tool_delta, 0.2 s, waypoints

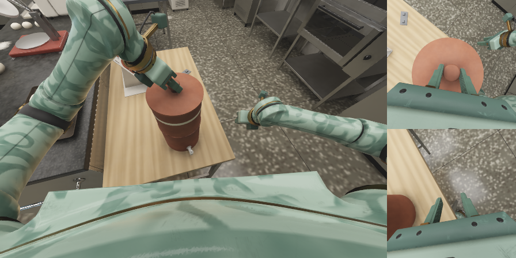R 229 506 320, -1 91 42, 100 4 -5, 44. L -61 283 312, 39 87 32, 65 -1 -76, 37. Base. Camera 649, 0 88 48, 100 0 0

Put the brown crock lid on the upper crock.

R500500500 L499501502500500500528
